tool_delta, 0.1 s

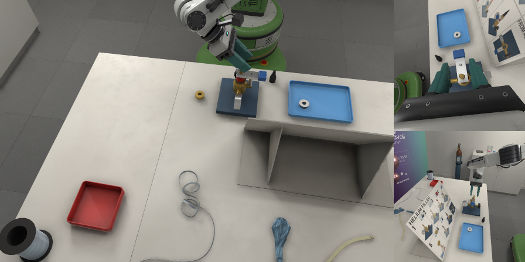R 123 655 681, 70 71 -13, -18 0 -98, 41. Base. Camera 829, -3 83 56, 100 3 0

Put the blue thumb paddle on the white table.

R500500504500501500500 B500500500
